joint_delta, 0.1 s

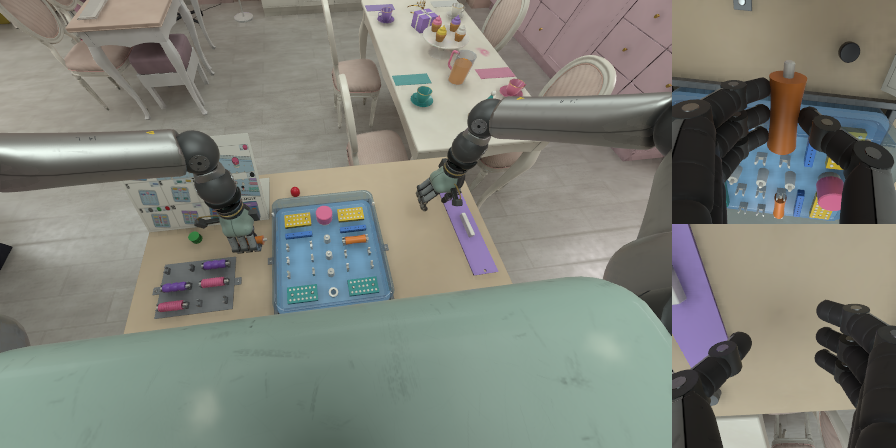R joints 91 53 -122 91 -58 0 38, 512 -376 119, 0 1 -100, 0 100 1, 53, tips 0 -36 145, 23 34 147, 0 34 147, -23 34 147. L joints 88 40 -113 111 -69 -6 -21, 431 197 146, -8 0 -100, 100 0 -8, 22, tips 0 20 145, 23 -19 147, 0 -19 147, -23 -19 146. Torso joints 855. Base. Camera 119 -9 782, 46 -6 -88, -12 -99 0

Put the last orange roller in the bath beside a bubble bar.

R501501500501499500500499t500500500i500500500m500500500r500500500 L497423511491499491569485t500489496i500506498m500507498r500506498 T499 B500500500
